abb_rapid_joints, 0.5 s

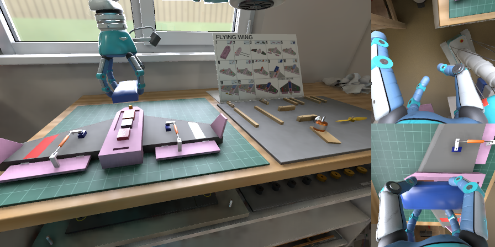R joints 84 35 -68 67 -95 94 115, 568 -163 129, 0 -5 -100, -38 92 -4, 81, tips 0 -49 123, 47 0 123, 0 46 123, -45 0 123. L joints 116 72 -108 119 -69 70 -16, 398 254 196, 0 0 -100, 24 -97 0, 26, tips 0 20 123, 96 0 108, 0 -19 123, -93 0 111. Torso joints 413. Base. Head -36 28. Camera 152 -53 234, 72 -52 -46, -58 -81 0
T_ROB_R: MoveAbsJ [83.8,34.5,-67.9,66.6,-95.4,94.0,115.4], vmax, fine, tool0;
T_ROB_R: g_MoveTo 81.1;
T_ROB_R: Set_thumb [0.0,-48.6,123.1];
T_ROB_R: Set_index [47.5,0.0,123.1];
T_ROB_R: Set_middle [0.0,45.9,123.2];
T_ROB_R: Set_ring [-45.3,0.0,122.9];
T_ROB_L: MoveAbsJ [115.6,72.1,-107.7,119.2,-68.9,70.2,-15.6], vmax, fine, tool0;
T_ROB_L: g_MoveTo 26.0;
T_ROB_L: Set_thumb [0.0,19.9,123.2];
T_ROB_L: Set_index [95.9,0.0,108.4];
T_ROB_L: Set_middle [0.0,-19.5,123.3];
T_ROB_L: Set_ring [-93.1,0.0,111.3];
Set_torso [413.2];
Set_base [0.0,0.0,0.0];
Set_head [-35.6,27.6];

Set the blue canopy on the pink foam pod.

T_ROB_R: MoveAbsJ [80.3,30.1,-70.2,61.6,-98.4,88.6,115.2], vmax, fine, tool0;
T_ROB_R: g_MoveTo 66.3;
T_ROB_R: Set_thumb [0.0,-45.9,123.1];
T_ROB_R: Set_index [41.7,-1.0,123.0];
T_ROB_R: Set_middle [1.0,41.6,123.1];
T_ROB_R: Set_ring [-41.3,-1.0,123.0];
T_ROB_L: g_MoveTo 25.6;
T_ROB_L: Set_thumb [0.0,20.0,123.2];
T_ROB_L: Set_middle [0.0,-19.6,123.3];
T_ROB_L: Set_ring [-96.4,0.0,108.1];
Set_base [0.1,0.0,0.0];
Set_head [-35.5,27.6];
